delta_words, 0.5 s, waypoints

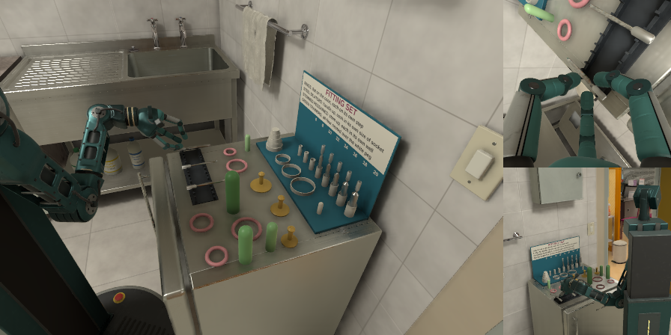R -232 510 805, 66 71 23, -69 70 -20, 21, tips 0 -19 152, 16 9 153, -16 9 153. Base. Camera 588, 1 61 79, 100 -2 0

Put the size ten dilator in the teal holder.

R left 36 down 24 away 12 tipnear 1 ccw 1 tipright 2 close 1t500500500i500500500m500500500 B500500500
